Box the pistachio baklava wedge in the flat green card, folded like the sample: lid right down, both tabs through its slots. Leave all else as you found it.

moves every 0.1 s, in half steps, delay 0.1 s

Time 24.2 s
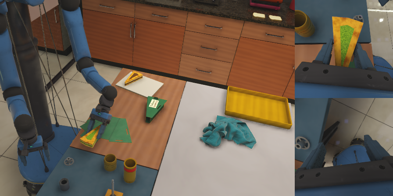C538 R392772475509599495404507472094e348730546 L452761508469573439411500545052e428722612

R528446521458494483460 L508484564
R535432536452490480460 L510486577
R543432545454486480500 L510494577
R555442555458480479500 L511500573500502500500
R564452563460474479460 L511504569
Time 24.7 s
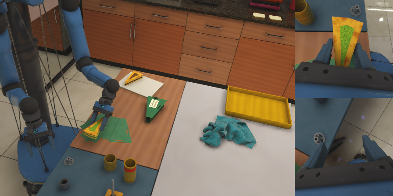C538 R400759481523590464408509462080e340733562 L455759523470573439411500545052e425727622

R573466574464470480460 L511508569
R577478586468466481460 L511512571
R578486592470464481463 L509518570500502500500
R578494593472462481500 L508526566
R578508593476462482500 L508540555
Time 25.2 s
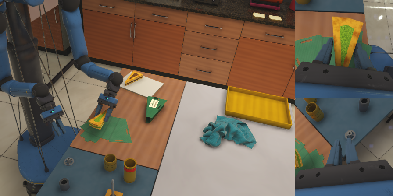C538 R420751502551568447424506435008e323731572 L458762543469573439411500546052e420730634

R573524588479462484500 L508548543
R557556567482468489500 L504532524
R537580544485476497500
R516556523492486499500 L500500500
R503520508
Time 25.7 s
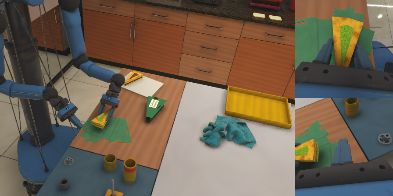C538 R437761522572552454448498415000e317730569 L460771552469573439411500546052e416731639

hold
hold
hold
hold
R504510491 L492524499
R507522484 L486546501500502500500
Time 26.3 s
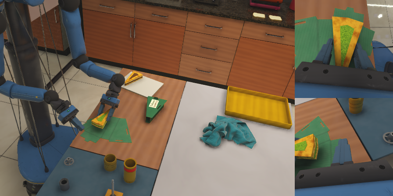C538 R437764523573551456450497414000e317730569 L460771552469573440411500546052e416731639

R509526484 L490540500
R509524484 L496522501500500500518
R509524482 L500510500
R509524484
R509524484 L500502500
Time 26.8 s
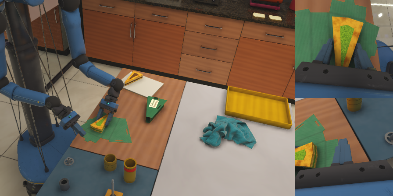C538 R440771518573551456450497414000e321731569 L458780552468573440412500547055e416732639

R507526484 L498504502
R507526482 L498506500
R509524484 L500508500
R506520491 L506508497
R502516498 L513510494
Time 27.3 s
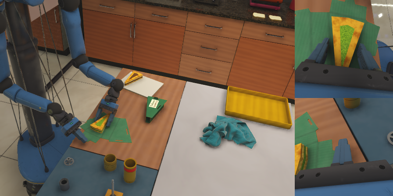C538 R442778513574551456450497414000e326732568 L458780552468573440412500547070e416732639

R500512500 L519510491
R502508498 L521510490
R504506497 L517510491
hold
hold
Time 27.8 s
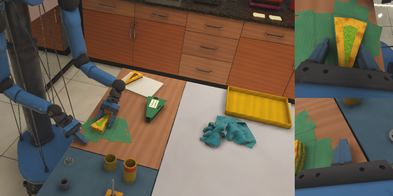C538 R442780513574551456450497414000e327732568 L460780551468573440412500547070e418731637

R498506509 L504514497
R491504520 L502518500
R494504521
R499502514
R503498508 L502518498
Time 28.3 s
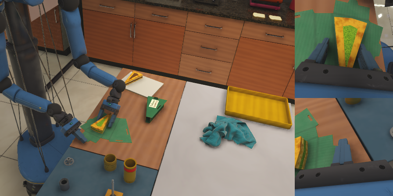C538 R441780516574551455449497414000e325731568 L460780551468573439412500547070e418731637

R505494503
hold
hold
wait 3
R504500497
R506502497
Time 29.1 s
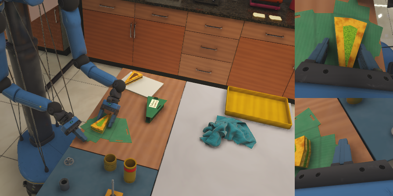C538 R441779518574551456450497414000e324731568 L460780551468573439412500547070e418731637

hold
hold
hold
R496500489
R492502479
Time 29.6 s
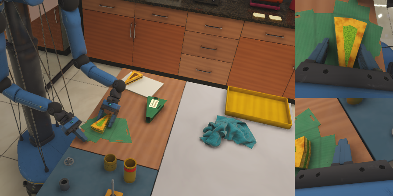C538 R441779517574551456450497414000e325731568 L460780551468573439412500547070e418731637

R495508485
R501514496
R507510507
R511504514
R513504514
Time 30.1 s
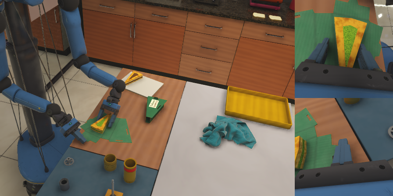C538 R440780516574551455450497414000e324731569 L460780551468573439412500547070e418731637

R510504510
R507500507
R507494505
hold
hold
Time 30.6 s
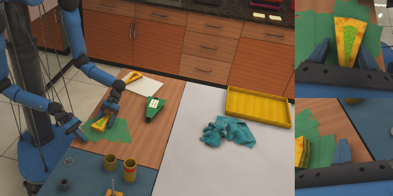C538 R441779517573551455449497414000e325731568 L460780551468573440412500547070e418731637

hold
R502500498
R500502490
R500508490
R502512498
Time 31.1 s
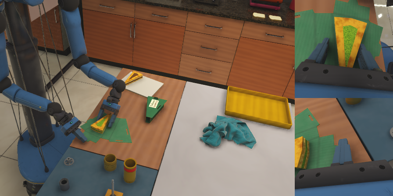C538 R441779516573551455450497414000e325731568 L460780551468573439412500547070e418731637

R505508503
R506504509
R506500509
R505494503
R505486503
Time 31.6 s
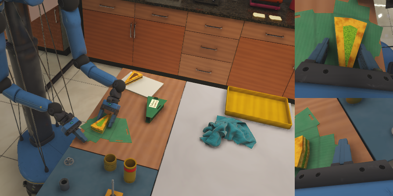C538 R441779517573551455449497414000e325731568 L460780551468573439412500547070e418731637

R505480505
R507478507
R508480509504500499500
R508480511513506494500
R508482513524514485500
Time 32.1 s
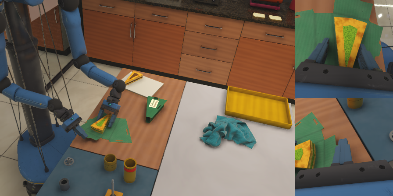C538 R442774518573552456448499414000e324731568 L460780551468573439412500547070e418731637

R509486515527518483500
R509488517530520484500
R509492519530520484500
R510498521530518484500
R510500523530518484500
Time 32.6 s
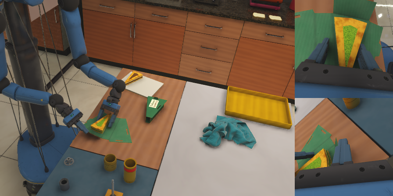C538 R443769522574550455436529428000e323731567 L460780551468573439412500547070e418731637

R510502523530518484500
R512500520530518484500
R512502520530520484500
R512504522530520484500
R512506520526518485500
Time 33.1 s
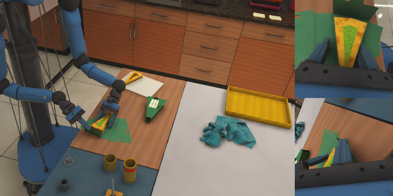C538 R446769529574551456432556452000e324731566 L460780551468573439412500547070e418731637

R511506516515510491500
R508506513506502499500
R508506509
R507504505
R505504503500500500500
